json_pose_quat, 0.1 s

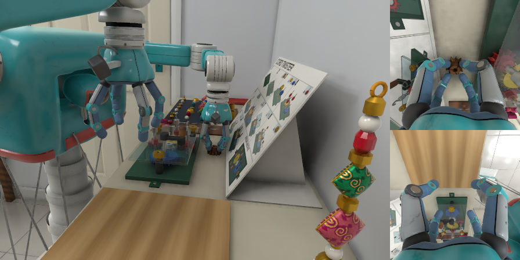R 383 -241 170, 0 0 -100, -80 60 0, 80, tips 0 -47 123, 46 0 123, 0 46 123, -46 0 123. L 476 60 27, 0 0 -100, -59 -81 0, 28, tips 0 21 123, 21 0 123, 0 -20 123, -20 0 123. Base. Camera 595 -604 314, -24 91 -34, 96 27 3
{"right": {"position": [0.383, -0.241, 0.170], "rotation": [0.001, 0.448, -0.894, -0.002], "gripper": 0.080, "thumb": [0.000, -0.047, 0.123], "index": [0.046, 0.000, 0.123], "middle": [0.000, 0.046, 0.123], "ring": [-0.046, 0.000, 0.123]}, "left": {"position": [0.476, 0.060, 0.027], "rotation": [0.001, -0.951, 0.308, 0.001], "gripper": 0.028, "thumb": [0.000, 0.021, 0.123], "index": [0.021, 0.000, 0.123], "middle": [0.000, -0.020, 0.123], "ring": [-0.020, 0.000, 0.123]}, "base": [0.000, 0.000, 0.000]}

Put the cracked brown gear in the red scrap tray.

{"right": {"thumb": [0.000, -0.046, 0.123], "index": [0.047, 0.000, 0.123], "middle": [0.000, 0.047, 0.123], "ring": [-0.047, 0.000, 0.123]}, "left": {"position": [0.476, 0.061, 0.022], "rotation": [0.000, -0.951, 0.308, 0.001], "middle": [0.000, -0.021, 0.123], "ring": [-0.021, 0.000, 0.123]}}
